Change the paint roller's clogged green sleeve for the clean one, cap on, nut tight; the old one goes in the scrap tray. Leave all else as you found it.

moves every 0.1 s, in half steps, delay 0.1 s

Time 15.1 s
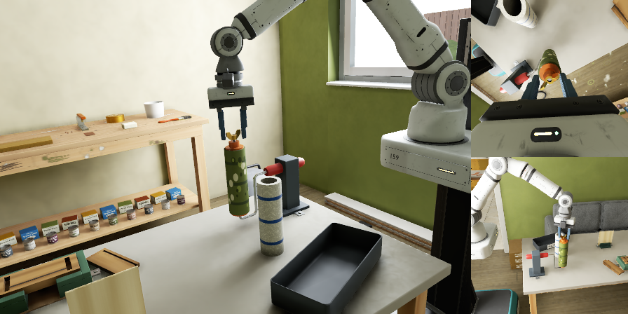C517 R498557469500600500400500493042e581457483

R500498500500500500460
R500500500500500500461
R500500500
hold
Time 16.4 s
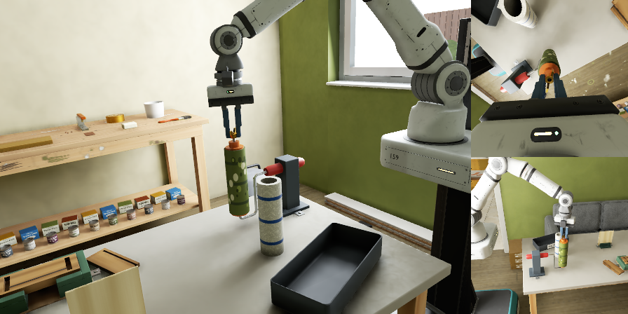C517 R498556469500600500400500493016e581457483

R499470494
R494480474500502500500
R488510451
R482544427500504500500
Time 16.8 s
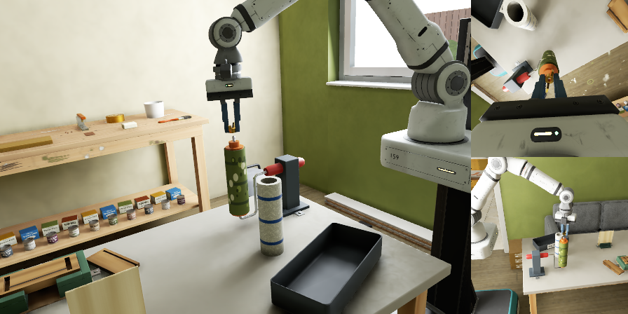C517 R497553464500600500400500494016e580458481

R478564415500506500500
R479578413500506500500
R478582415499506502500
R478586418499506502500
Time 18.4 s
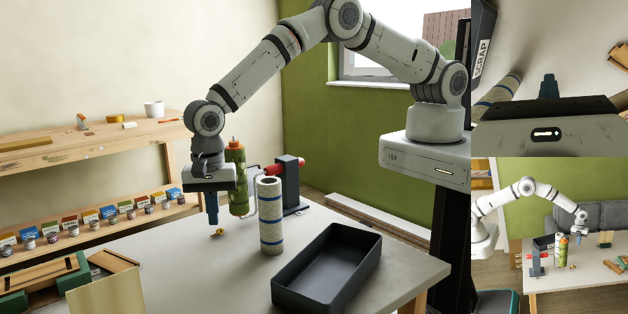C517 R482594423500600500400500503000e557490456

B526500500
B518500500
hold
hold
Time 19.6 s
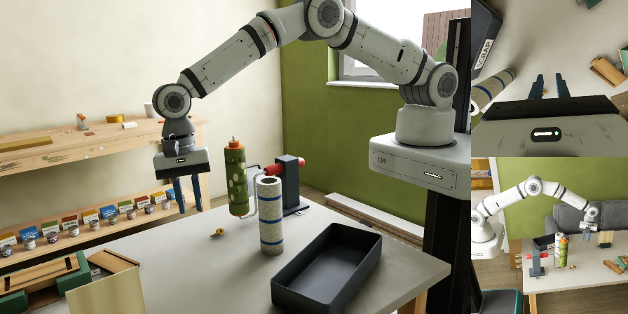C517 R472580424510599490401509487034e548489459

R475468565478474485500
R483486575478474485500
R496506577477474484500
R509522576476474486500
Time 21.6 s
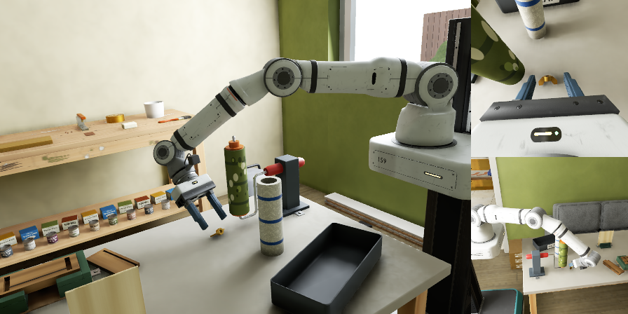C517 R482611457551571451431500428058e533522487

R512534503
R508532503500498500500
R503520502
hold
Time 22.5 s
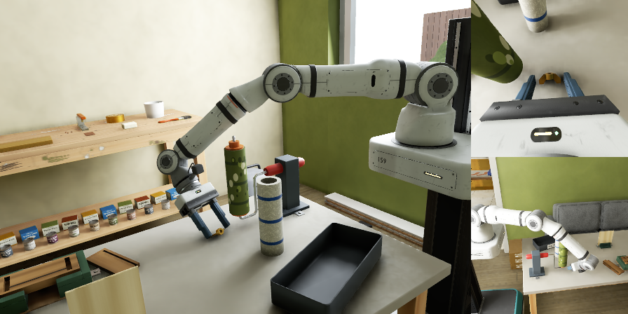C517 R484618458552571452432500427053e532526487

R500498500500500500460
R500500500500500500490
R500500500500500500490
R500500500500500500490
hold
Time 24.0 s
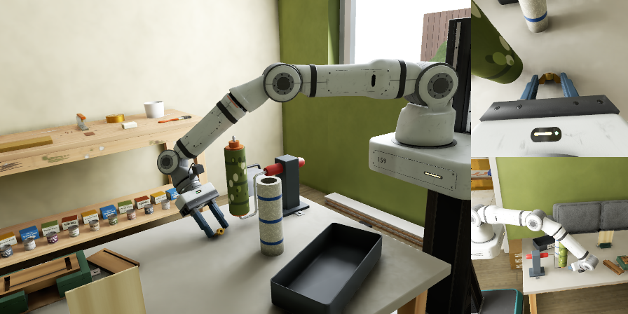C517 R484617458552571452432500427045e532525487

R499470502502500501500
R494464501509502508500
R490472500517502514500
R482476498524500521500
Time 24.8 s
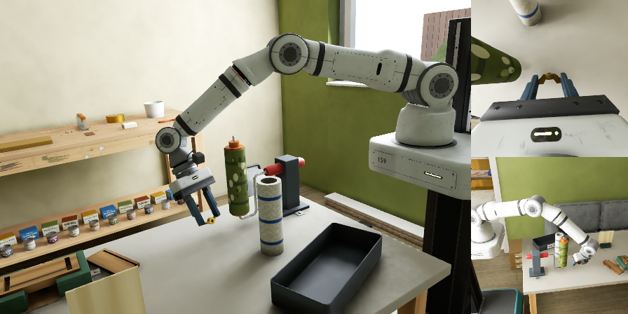C517 R477608457533590473430505429045e537505480

R467480488531502526500
R470480484531502526500
R469482482530500527500
R471484478530502527500
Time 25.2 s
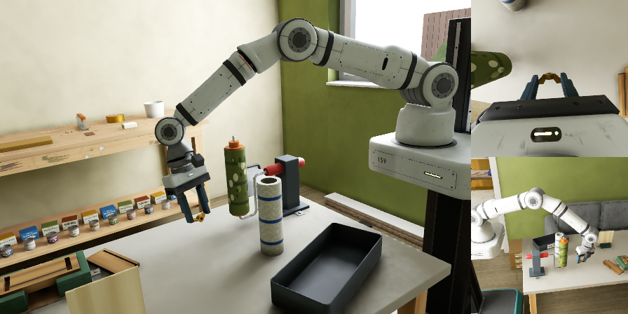C517 R471604454516598493428507431045e540499472

R476486474530502527500
R480488472528502526500
R484490470528502526500
R490494469530502527500
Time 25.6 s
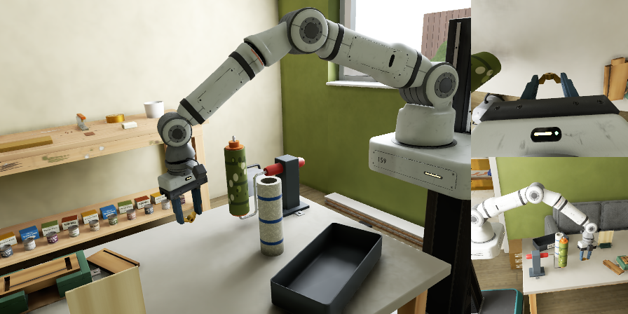C517 R466602449498599514425508434045e544495463

R495498468530502527500
R500502468530502527500
R503506471530502527500
R506512473529502529500
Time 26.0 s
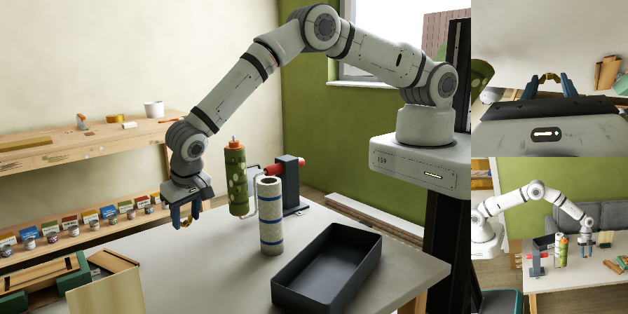C517 R465602442481592535423508437045e548495452

R508516477527502528500
R511520481527502528500
R508522484530502527500
R507524486529500529500
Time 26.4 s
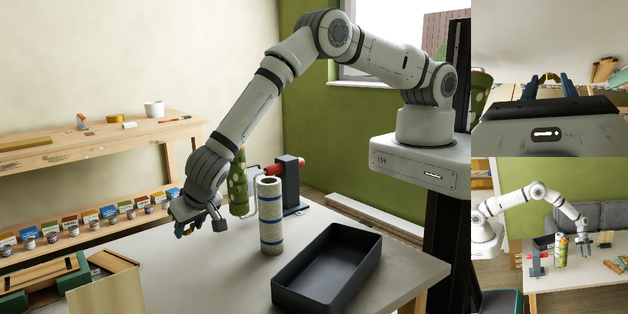C517 R467606438465578552421505439045e551501442

R507528490529500529500
R506528494527502528500
R504530498527502528500
R499526497523500523500
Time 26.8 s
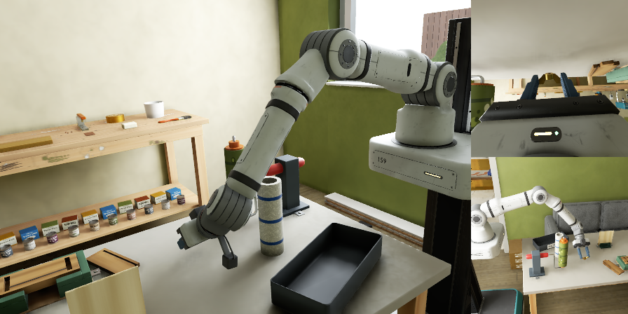C517 R468612436452558566420501440045e552512434

R500524500516500516500
R500522500508500510500
R501524503
R499516502
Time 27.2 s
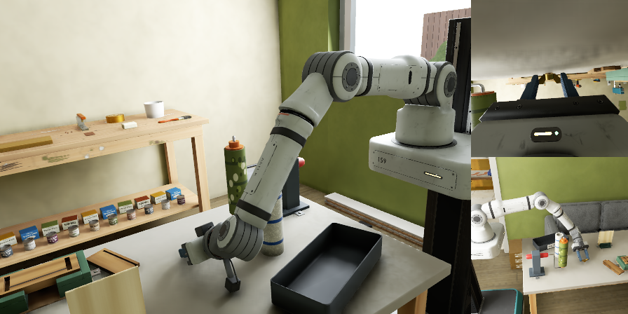C517 R468617436448548570420500440045e552521432

hold
hold
R502504501499500497513
hold
hold
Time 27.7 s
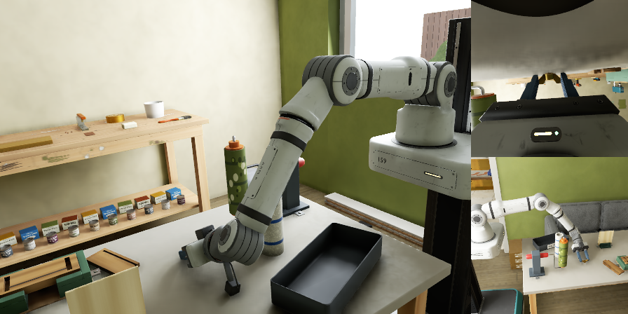C517 R468617436448547571420500440047e552521432

hold
hold
hold
R500486500
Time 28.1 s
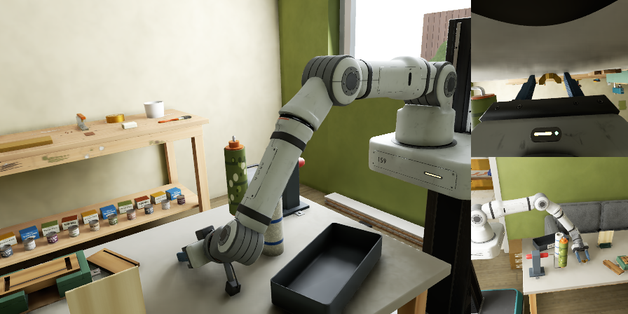C517 R468617436448548570420500440058e552521432

R500464500
R502436501492502497482
R504412501478504493500
R506398502466508489500
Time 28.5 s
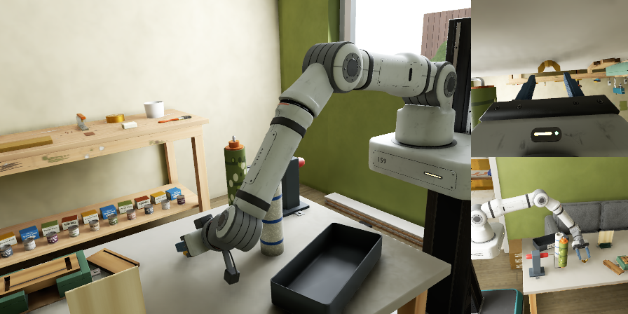C517 R468606436450554568419498441057e553509434

R509392504463510487500
R513396509464510485500
R515396513464512485500
R519396518464512485500
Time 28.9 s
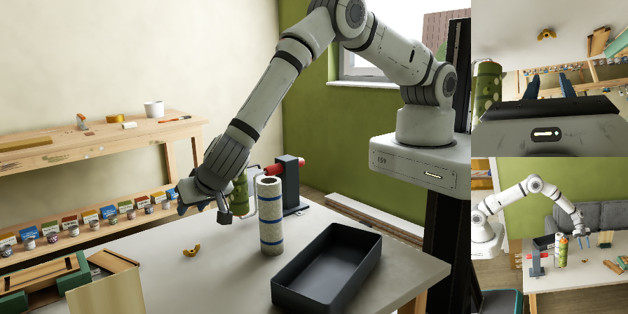C517 R471585438459574554415491449040e558485444

R523398523465512484500
R530402530466512482500
R535406538466514482500
R541412547466514482500
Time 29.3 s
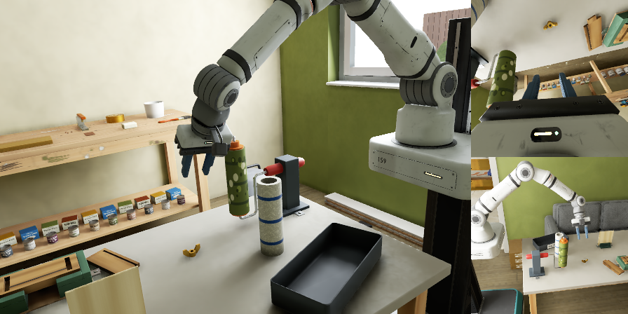C517 R476565443472589537410489459040e566467457

R548422557467516480500
R555434566467516480500
R559450574470516480500
R563470579470514480500
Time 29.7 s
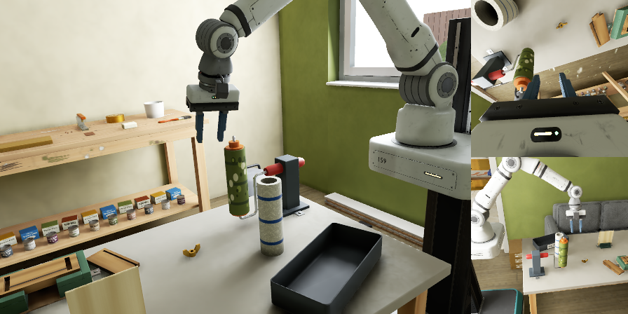C517 R487551456487598517405492471040e576454471

R563492579471514478500
R551510564476512482500
R530524537486508488500
R513526513494504494500
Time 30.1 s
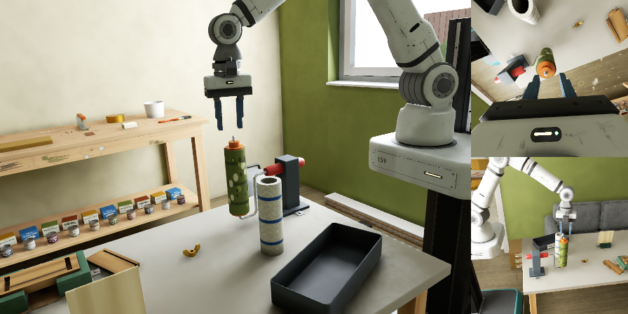C517 R497551468499600501402499479040e580449481

R505516503
hold
R502498501500500500500
R500498500
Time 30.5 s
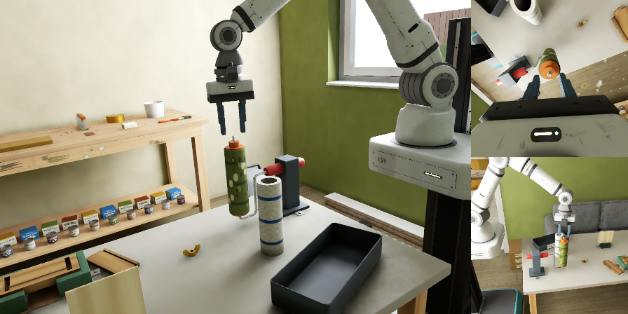C517 R498553469500600500402500480040e579450481

R498508499
R500524500
R501536498
R501538498
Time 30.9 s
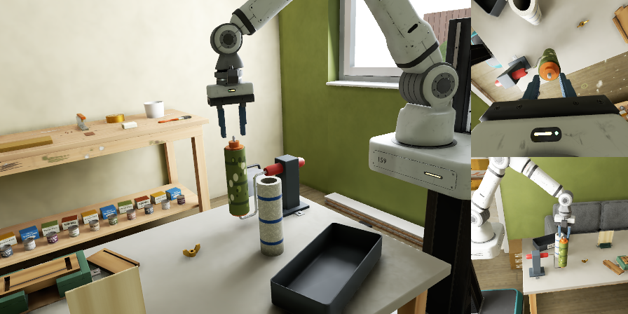C517 R498558469500600500402500480040e578451481

R501530498
hold
hold
hold
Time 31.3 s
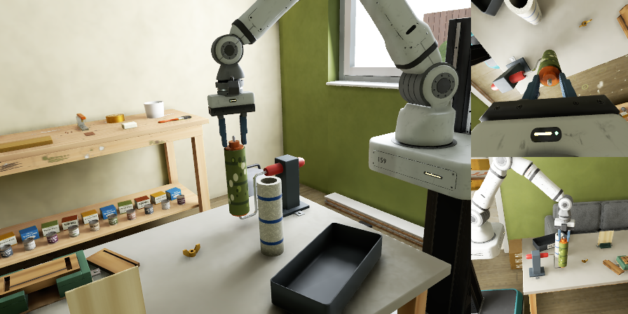C517 R498561468500600500402500480040e576452480

R500500500500500500460
hold
hold
hold
hold
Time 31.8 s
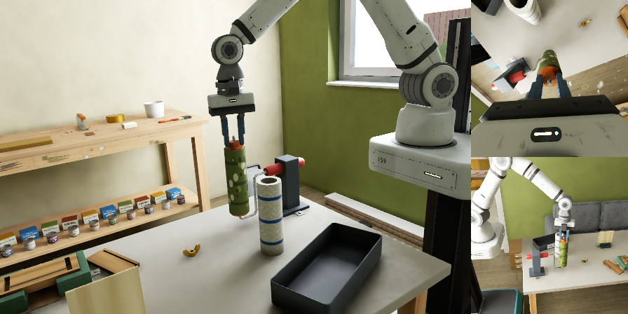C517 R498561468500600500402500480026e576452480

hold
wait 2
R500478500
R500456500
R500434500
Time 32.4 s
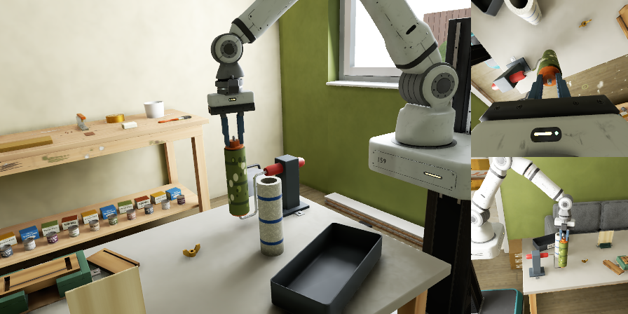C517 R498558468500600500402501480025e577451481

R497428501
R488448499500502500500
R471476497500504500500
R450514492500508500500
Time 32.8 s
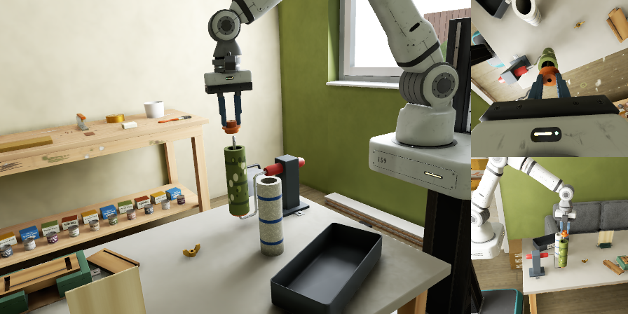C517 R496547468500600500402500481025e580450481

R432546490500510500500
R426574491500512500500
R428586492500512500500
R437592494499514502500
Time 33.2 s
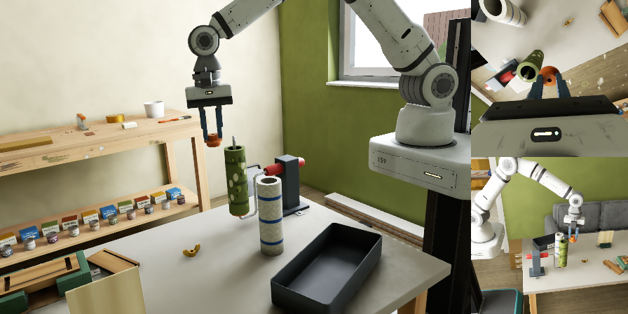C517 R482560467501600501401501489025e565461479

R442596492499514502500
R450600492499512502500
R456604494500512500500
R463606494500512500500
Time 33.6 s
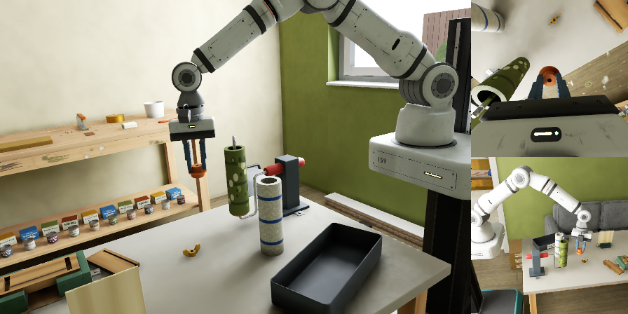C517 R471580465501600500400501498025e552476477

R469606496501512503500
R476608496501514503500
R484606499499512502500
R491594499500510500500
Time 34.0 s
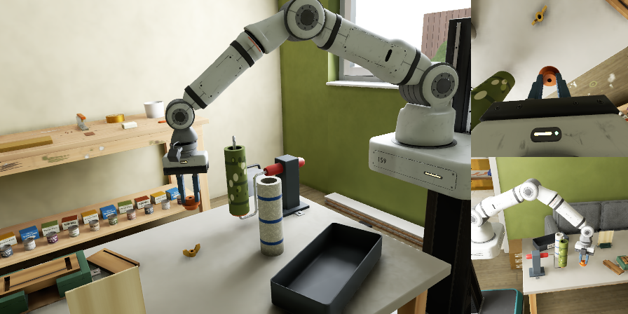C517 R466603465500600500400500507025e543492476

R497576501500506500500
R500552500
R500536500
R500518500
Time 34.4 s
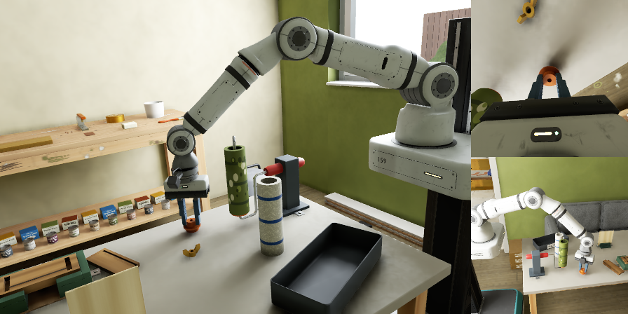C517 R465615465500600500400500510025e539500475

hold
hold
R500504500
R500502500500500500511
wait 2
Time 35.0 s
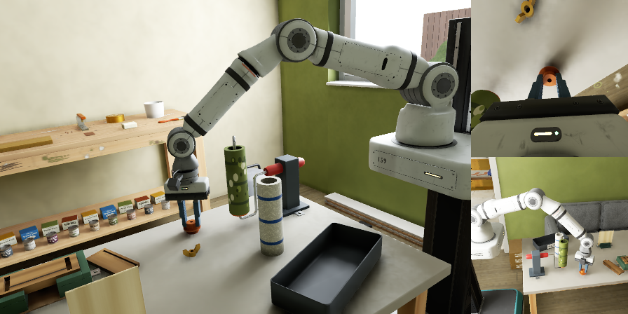C517 R465615465500600500400500510026e539500475

hold
hold
hold
R500494500500500500540
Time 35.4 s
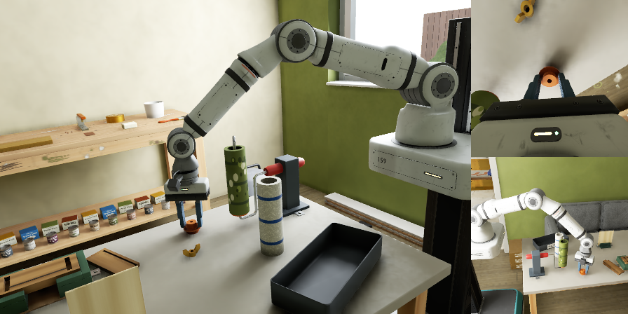C517 R465615465500600500400500510036e539500475

R500478500497500501500
R501454498491500499500
R504426498479498498500
R507408497469494496500
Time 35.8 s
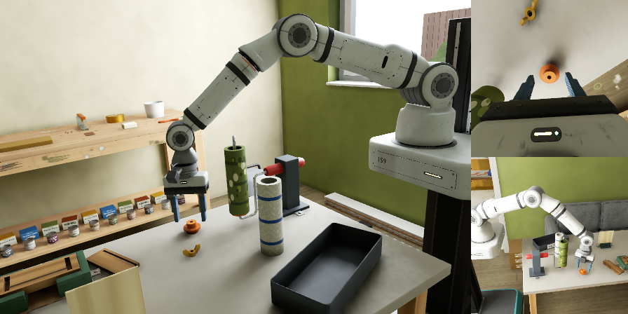C517 R465607464501600494400501509072e541495477

R510396500463494497500
R513396502461494498500
R518396505461494498500
R522398510461494498500
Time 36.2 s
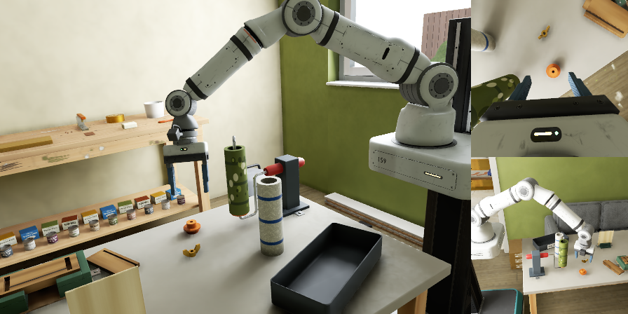C517 R468586465502595468400504504076e547482486

R528400516461494498500
R533404522461494498500
R541408528461494498500
R550414534460494499500
